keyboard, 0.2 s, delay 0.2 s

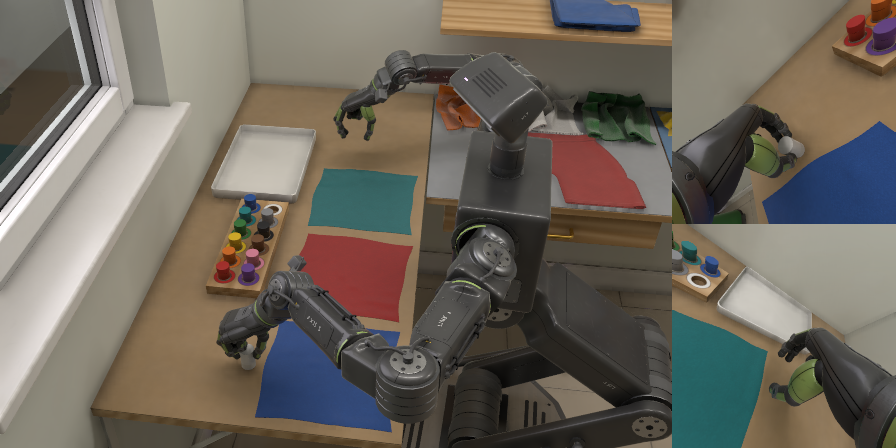R 40 1017 1658, -1 100 0, -95 -1 32, 43, tips 15 18 124, 24 76 125, 7 76 125, -10 40 66, -22 39 59. L -183 1093 991, 0 100 -1, 97 0 -23, 22, tips 15 -27 124, 24 -65 125, 6 -63 125, -10 -41 58, -22 -41 53. Base. Camera 1141, -1 62 78, 100 1 0

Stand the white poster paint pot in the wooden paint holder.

L> r27 w2 x15 ring 0 -1 -1 little 0 -1 -1
